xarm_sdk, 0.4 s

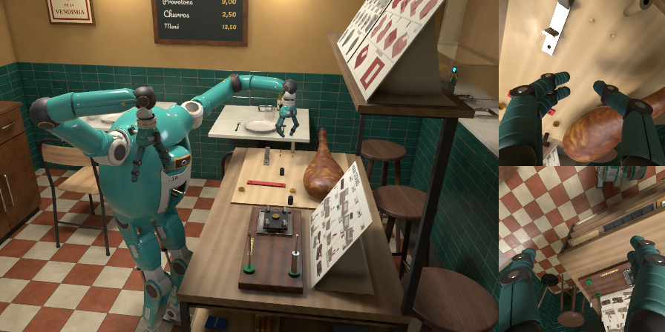R 301 -321 1194, 0 0 -100, 0 100 0, 126, tips 0 -75 146, 12 74 147, -12 74 147. L 388 552 1057, 0 -2 -100, 63 77 -2, 32, tips 0 25 146, 12 -24 147, -12 -24 146. Base. Camera 1169 -1206 1767, -45 79 -42, 87 50 1
right.set_servo_cartesian([300.8, -320.9, 1193.8, -179.8, 0.1, -179.9])
right.set_gripper_position(850)
right.move_thumb(0.0, -74.9, 145.6)
right.move_index(11.5, 73.7, 146.7)
right.move_middle(-11.5, 73.7, 146.7)
left.set_servo_cartesian([387.6, 552.3, 1056.8, -179.1, 0.9, 140.6])
left.set_gripper_position(214)
left.move_thumb(0.0, 24.8, 145.5)
left.move_index(11.5, -24.3, 146.6)
left.move_middle(-11.5, -23.9, 146.2)
base.move(0.0, 0.0, 0.0)

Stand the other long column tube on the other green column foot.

right.set_servo_cartesian([300.7, -320.8, 1193.9, -179.8, 0.0, -179.9])
right.move_index(11.5, 73.6, 146.8)
right.move_middle(-11.5, 73.6, 146.8)
left.set_servo_cartesian([372.5, 646.2, 1035.2, -179.5, 0.6, 142.0])
left.move_thumb(0.0, 24.6, 145.5)
left.move_index(11.5, -24.0, 146.6)
left.move_middle(-11.5, -23.7, 146.3)
base.move(0.0, -0.1, 0.0)
